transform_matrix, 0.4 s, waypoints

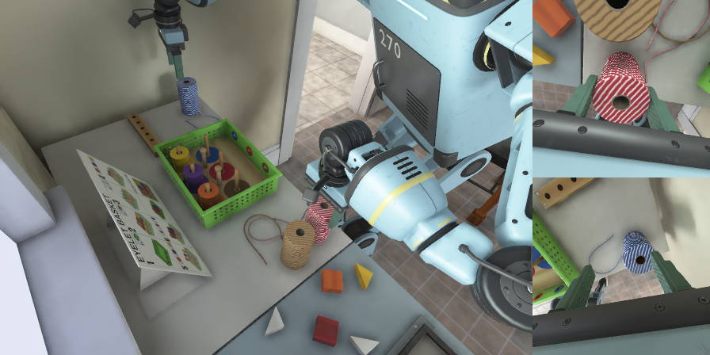R 610 -321 869, 1 0 -100, 19 -98 0, 77. L 332 204 774, 0 1 -100, 36 -93 -1, 63. Base. Camera 587 546 1327, -21 -63 -75, -97 25 6
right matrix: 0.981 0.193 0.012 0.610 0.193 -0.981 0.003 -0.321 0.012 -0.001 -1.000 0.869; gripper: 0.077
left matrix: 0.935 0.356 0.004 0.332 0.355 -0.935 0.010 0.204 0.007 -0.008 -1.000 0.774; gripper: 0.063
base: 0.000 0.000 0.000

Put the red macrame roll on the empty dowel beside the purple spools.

right matrix: 0.981 0.193 0.012 0.610 0.193 -0.981 0.003 -0.321 0.012 -0.001 -1.000 0.868
left matrix: 0.957 0.289 0.003 0.331 0.289 -0.957 0.009 0.204 0.006 -0.008 -1.000 0.797; gripper: 0.058
